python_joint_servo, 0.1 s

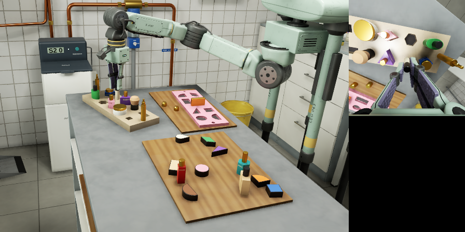R joints 55 103 -80 74 -80 103 -10, 792 -177 85, 0 0 -100, 51 -86 0, 13. Torso joints 578. Base. Camera 1038 1103 545, -32 -85 -41, -94 33 5
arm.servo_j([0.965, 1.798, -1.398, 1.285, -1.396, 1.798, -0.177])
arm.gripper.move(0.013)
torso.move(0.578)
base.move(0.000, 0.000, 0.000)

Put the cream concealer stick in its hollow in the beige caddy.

arm.servo_j([0.967, 1.792, -1.402, 1.293, -1.399, 1.791, -0.175])
arm.gripper.move(0.006)
